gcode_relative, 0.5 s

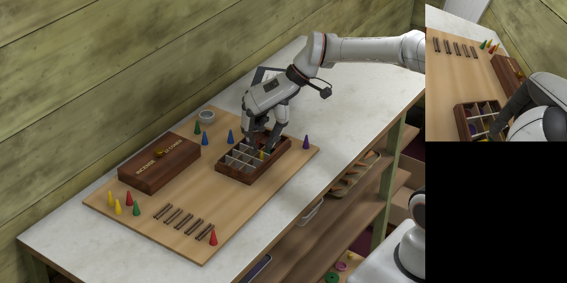R 533 72 83, 3 4 -100, 61 79 6, 6, tips 21 47 177, 22 86 179, 9 63 101, -14 58 91, -31 56 81. Camera -393 1241 1182, 55 -59 -59, -74 -68 -2

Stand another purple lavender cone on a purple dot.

G91 G1 X75.9 Y-50.5 Z14.1 A-0.5 B0.2 C0.6 S6.1
M100 (middle) -1.0 0.8 2.1
M100 (ring) 0.0 0.1 1.0
M100 (little) -0.1 -0.8 2.9
